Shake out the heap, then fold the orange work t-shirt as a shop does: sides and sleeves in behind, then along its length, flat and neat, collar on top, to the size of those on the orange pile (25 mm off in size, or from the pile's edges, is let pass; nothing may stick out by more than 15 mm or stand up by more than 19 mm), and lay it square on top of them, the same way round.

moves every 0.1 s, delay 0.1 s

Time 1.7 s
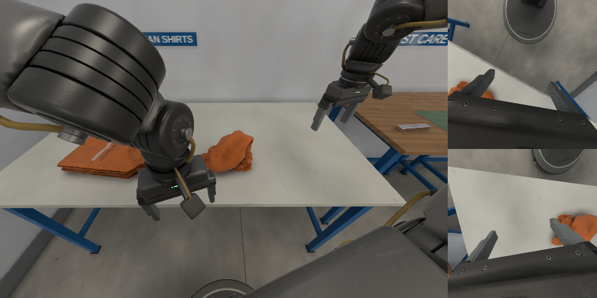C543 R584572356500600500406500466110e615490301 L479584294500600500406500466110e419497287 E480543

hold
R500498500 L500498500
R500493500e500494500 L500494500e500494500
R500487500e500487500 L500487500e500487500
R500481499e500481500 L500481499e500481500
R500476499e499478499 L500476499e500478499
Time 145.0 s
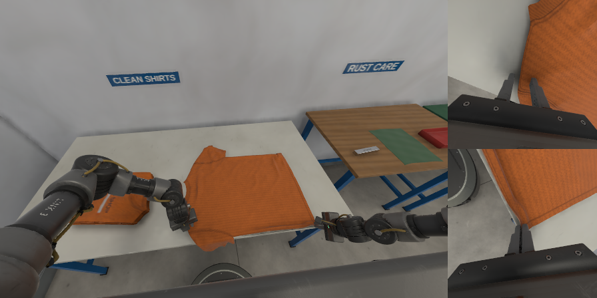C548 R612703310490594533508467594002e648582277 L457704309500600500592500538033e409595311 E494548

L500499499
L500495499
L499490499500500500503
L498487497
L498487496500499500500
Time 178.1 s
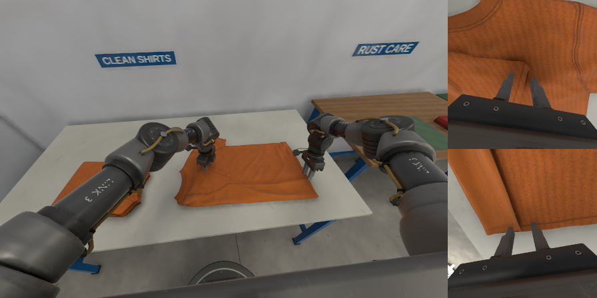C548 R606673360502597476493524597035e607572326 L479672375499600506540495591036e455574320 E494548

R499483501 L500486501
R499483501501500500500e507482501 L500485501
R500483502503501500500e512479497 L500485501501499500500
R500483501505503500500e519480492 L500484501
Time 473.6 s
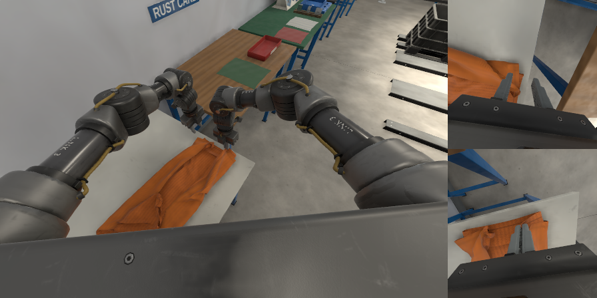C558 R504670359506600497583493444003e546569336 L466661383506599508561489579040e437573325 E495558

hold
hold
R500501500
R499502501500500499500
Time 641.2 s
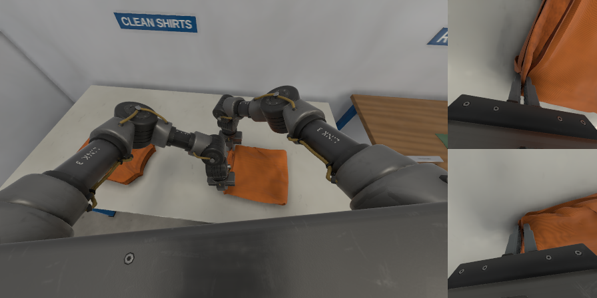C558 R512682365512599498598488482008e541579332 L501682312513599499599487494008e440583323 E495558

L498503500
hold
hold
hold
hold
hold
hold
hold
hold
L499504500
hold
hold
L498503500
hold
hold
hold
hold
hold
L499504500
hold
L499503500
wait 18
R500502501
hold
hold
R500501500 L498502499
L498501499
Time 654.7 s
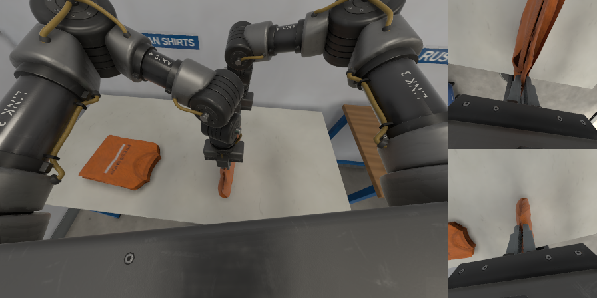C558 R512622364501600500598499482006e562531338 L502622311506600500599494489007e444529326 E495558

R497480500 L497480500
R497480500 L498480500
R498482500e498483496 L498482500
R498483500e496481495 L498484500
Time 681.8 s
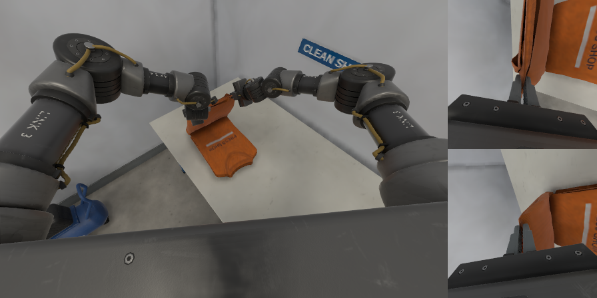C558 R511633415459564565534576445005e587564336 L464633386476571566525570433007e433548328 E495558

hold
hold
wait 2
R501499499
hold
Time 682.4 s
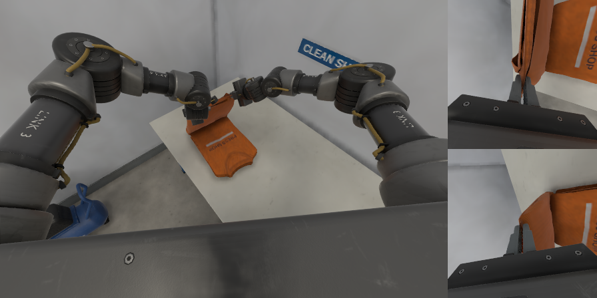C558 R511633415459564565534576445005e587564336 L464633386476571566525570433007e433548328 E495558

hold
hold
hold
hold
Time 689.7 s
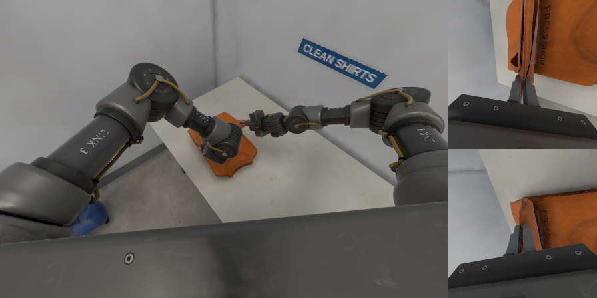C558 R530653385461567563536574444005e610573324 L482653357478571567522570433007e459560325 E495558

R503498496 L502498499
R504498496
R504498496 L501498499501500501500
R504498495 L501498498
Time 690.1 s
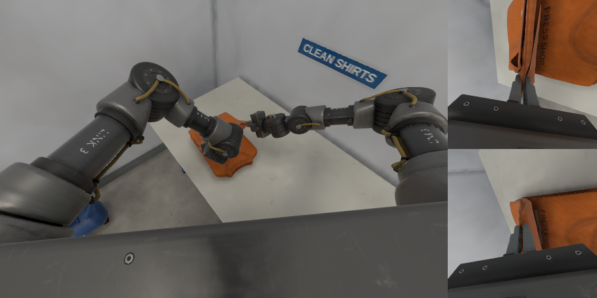C558 R531652383461567563536574443005e612572324 L483652357478571567522571433007e460559325 E495558

R504498495 L502498498
R504499495
R503499496 L501499500
R503499497 L501499499
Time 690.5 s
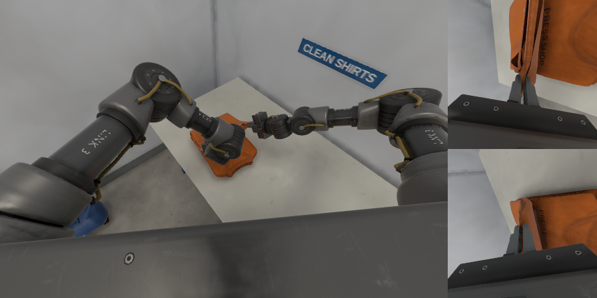C558 R532652382461567563536574443005e614572323 L484652356478570568522571433007e461559324 E495558

R502498498
R502499498 L500499499
hold
hold
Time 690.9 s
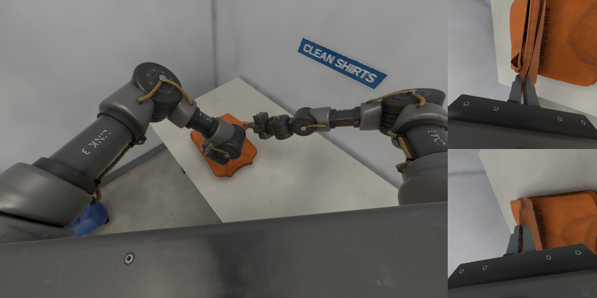C558 R533651381461567563536574443005e615572322 L484651356478570568522571433007e461559324 E495558

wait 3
R499499499
L499499499
R498499498 L498499498
R497499498 L497499497
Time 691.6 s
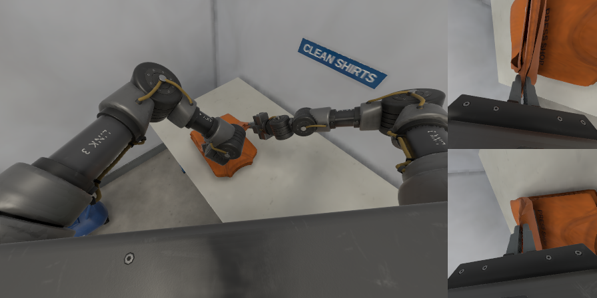C558 R533651381461567563536574443005e615572322 L484651356478570568522571433007e461559324 E495558

R497499497 L497499497
R497499497 L496499497
R496499497 L496499497499500500500
R496499497500499501500 L496500497
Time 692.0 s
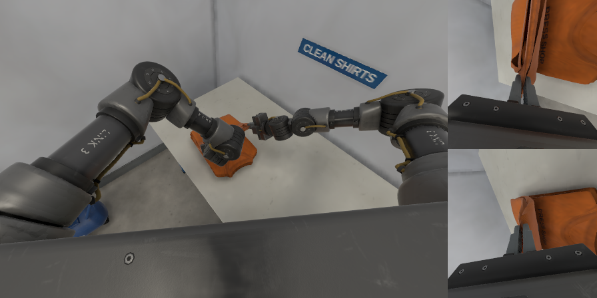C558 R532651380461567563536574443005e614572322 L482651355478570568522571433007e460559325 E495558

R496499497 L497500497
R497500498 L497500497
R498499498 L498499497
R499499499
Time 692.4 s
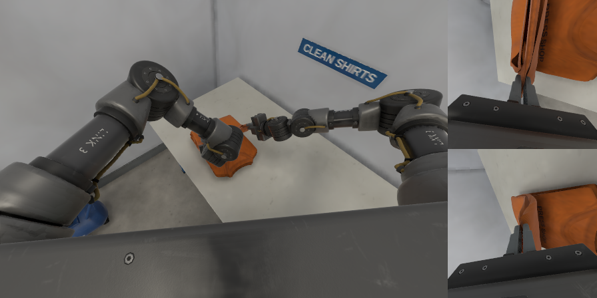C558 R530651379460567562536574443005e614573322 L481651354478571567522570432007e459559325 E495558

R499499499
hold
hold
R500500500
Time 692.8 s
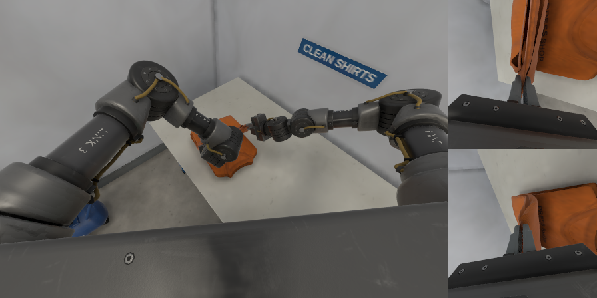C558 R530651378460567562536574443005e614573322 L481651353478571567522570432007e459559325 E495558

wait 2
R499499502 L498499501
R498499505 L497499504
R495498509 L496498507
R494497511 L495497510
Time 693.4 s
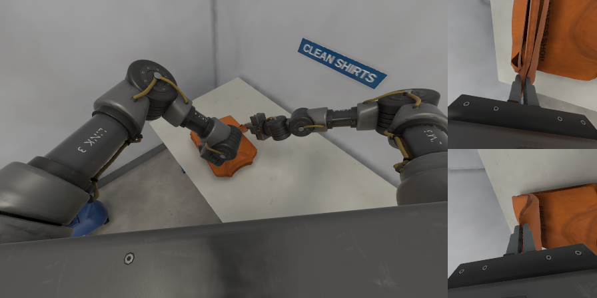C558 R529651380460567562536574443005e613572323 L480651355478571567522570432007e458558325 E495558

R493496514e489495508 L493496512
R492495515 L492495514
R491495516 L492495514
R492495516500501499500 L492495514
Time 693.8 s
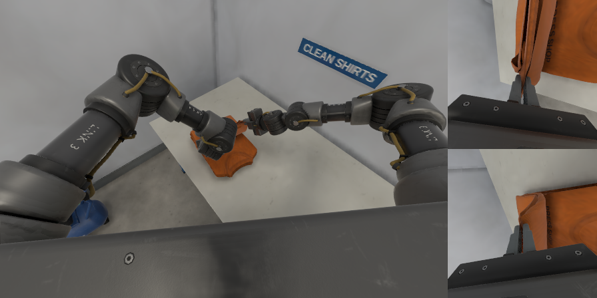C558 R526649387460567562536574443005e608571326 L477649361478571567522570432007e454556326 E495558

R493494515 L493494513501500500500
R492494515 L493493513
R492494515 L492493513
R492493515501500501500 L492494513500500500500
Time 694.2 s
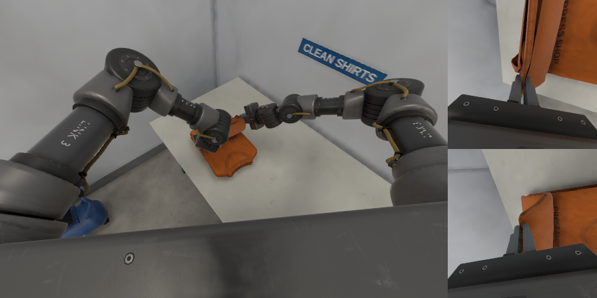C558 R522647393461567562536574443005e603569329 L475646366478571567522571433007e449553327 E495558

R492492515 L493493514
R492492514 L493492514
R492491514501500500500 L493490513
R493490514 L493490512500499500500
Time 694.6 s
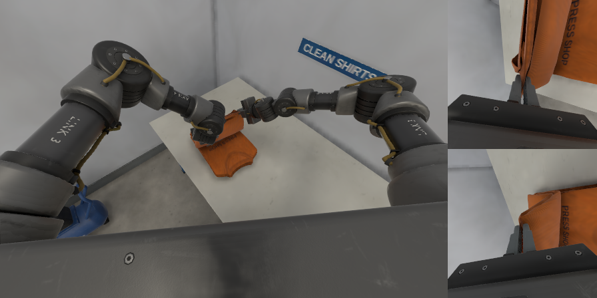C558 R519644399460567563536575444005e599568331 L472643372478571567522571433007e445550328 E495558

R492489514501501501500e488493506 L493490512
R492490514501501501500 L493490513
R493490514 L492489513
R492489513501500500500 L492489512
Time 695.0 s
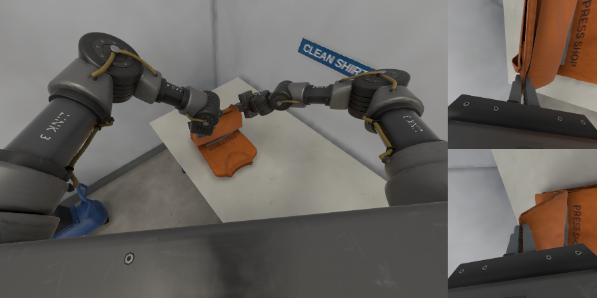C558 R516640405460566564535575444005e595566333 L469640377477571567523571433007e442547328 E495558

R493488513501500501500 L493489512
R493489513 L493489513
R493489513501500501500 L492489513500499500500
R492488513 L492489512e486499500
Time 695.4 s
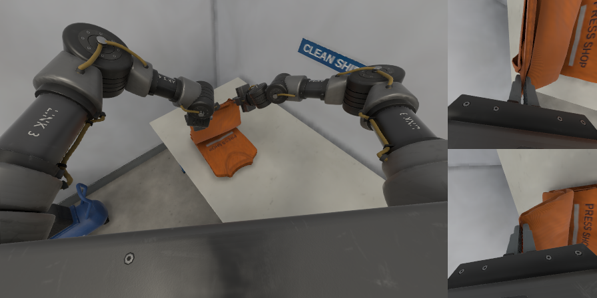C558 R513635410459565564534576445005e591564335 L466635382477571567523571433007e438543328 E495558

R492488513 L492488512
R492488513 L492488512
R492487513 L493487512
R493487511 L492487511
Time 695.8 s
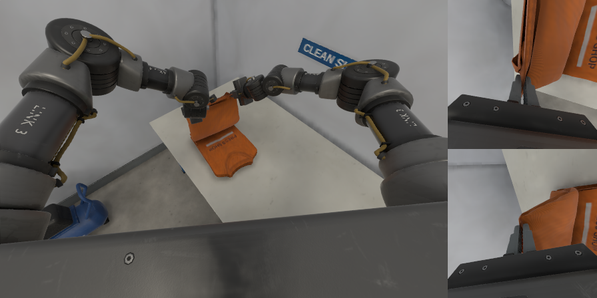C558 R510630416459565565534576445005e586562336 L463630388477571566524570433007e434542328 E495558

R493487511 L492487511
R493487511 L493487511501499500500
R492487512 L492486512
R492487512 L492487512
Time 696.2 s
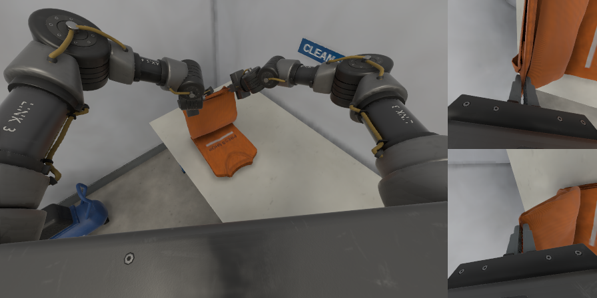C558 R507625421459564565534576445005e581560338 L460625392476571567524571434007e431538328 E495558

R492488512 L491488512
R493489512 L492489511
R492490512 L492490512
R492490513 L492491513
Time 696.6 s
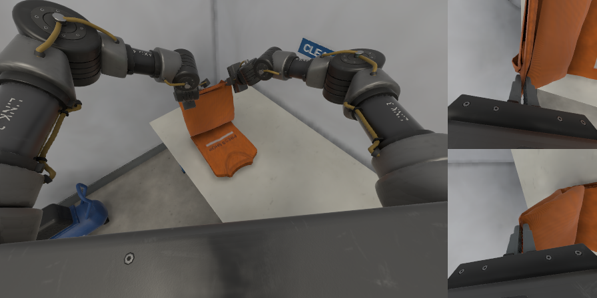C558 R504621426459565565534576445005e575558339 L456621397476571567524571434007e429536327 E495558

R491492514 L491492514
R491493514 L490493514500499500500
R491494514 L490494514
R491494514501501500500 L491494514
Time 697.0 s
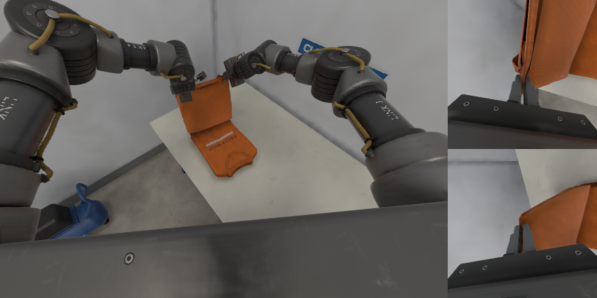C558 R500618432459565564535576445005e566557339 L453618403475571566525571434007e428535327 E495558

R491495514 L491495513
R492496512 L492496511
R494497509 L494497508
R496497506 L496498506
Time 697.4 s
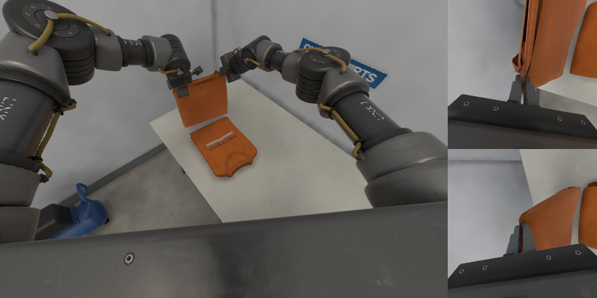C558 R497617437460564565534576446005e557558339 L449616408475571566525571434007e427535327 E495558

R499498503
hold
hold
hold
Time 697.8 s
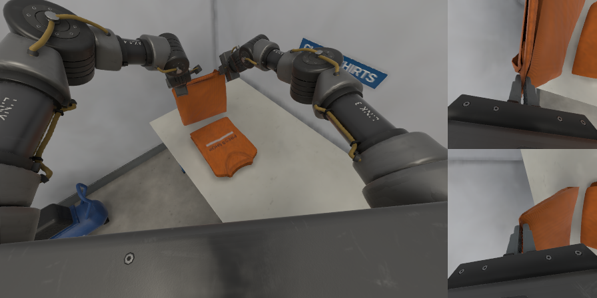C558 R496616437460564565534577446005e555558339 L449616409475571566525571434007e427536327 E495558

hold
L499499500
hold
hold
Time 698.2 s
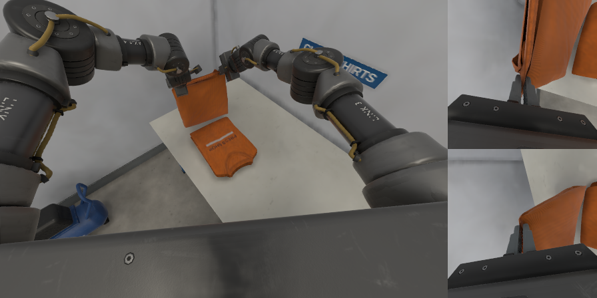C558 R496616437460564565534577446005e555558339 L449616409476571566525571434007e427536327 E495558

hold
hold
hold
hold
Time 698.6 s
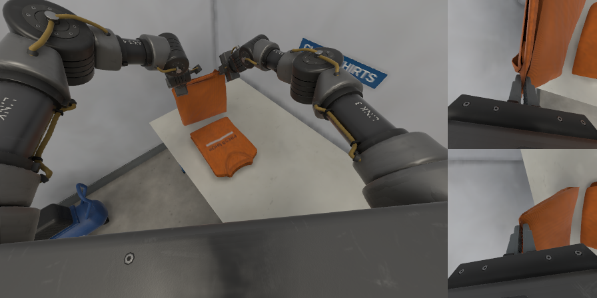C558 R496616437460564565534577446005e555558339 L449616409475571566525571434007e427536327 E495558

hold
hold
hold
hold
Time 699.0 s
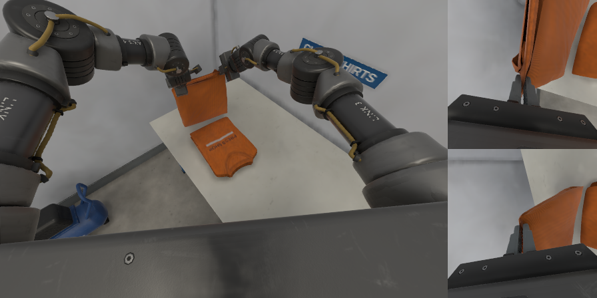C558 R496616437460564565534577446005e555558339 L449616409476571566525571434007e427536327 E495558

hold
R500502500 L500502499
R500505500 L500505499
R500509500 L501508500
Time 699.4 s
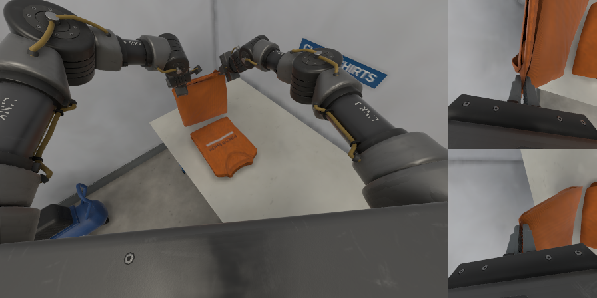C558 R496617437460564565534577446005e554559339 L449617409476571566525571434007e427536327 E495558

R501511500 L501511500
R501514500 L501513500500501501500e500513502
R501515500 L501515499e496517501
R501515499 L500515499
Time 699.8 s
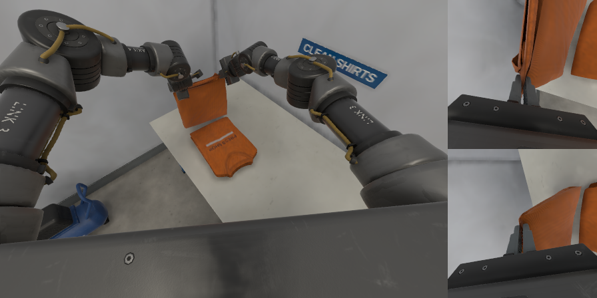C558 R496623437460564565534577446005e552562338 L449623409476571566524571433007e427541328 E495558

R500514498 L500514499
R501513499 L501512499
R501511499500499501500 L502512498
R501512499 L501511498
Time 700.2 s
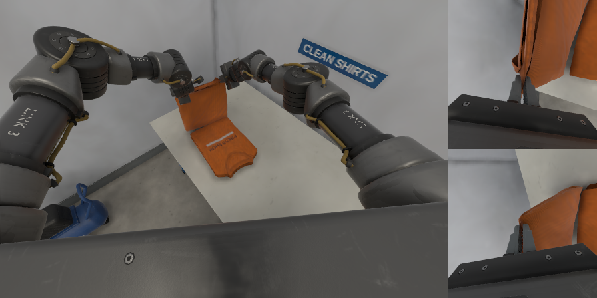C558 R497629437459564565534577446005e551566337 L450629409476571566524571433007e427546328 E495558

R502511498 L501510498
R502510497 L502510496
R504509495 L503510494
R505510492 L505509491
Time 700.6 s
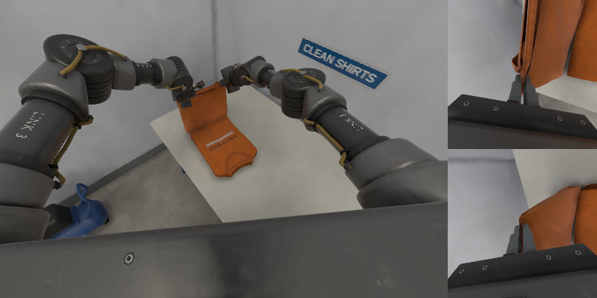C558 R498633436459564565534577446005e553569337 L451633408476571566524571434007e428549328 E495558

R507509489 L507509489
R508507488 L508508488
R509505487e525496503 L508506487
R508504487e523495502 L507504487
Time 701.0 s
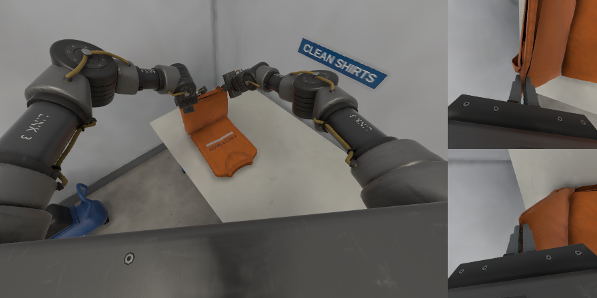C558 R500637431459564565534577446005e562570337 L453636403476571566524571434007e429551328 E495558

R507502488e521497501 L507502487
R507501488500500500500 L507501488
R508499489 L507499488
R508499488 L507499488
